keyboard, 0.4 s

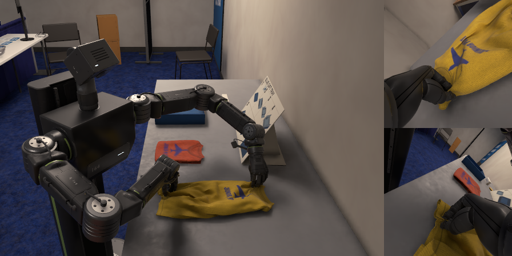R -96 792 997, 0 100 0, -4 0 100, 0, tips 12 30 105, 18 42 106, 3 43 105, -10 39 102, -23 40 92. L 244 791 1050, 0 100 0, -13 0 99, 0, tips 13 -32 106, 18 -45 106, 5 -44 106, -11 -39 103, -23 -40 92. Base. Camera 808, 0 46 89, 100 -1 0

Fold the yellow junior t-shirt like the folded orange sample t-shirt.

R> d1 r42 L> a1 r42 x1
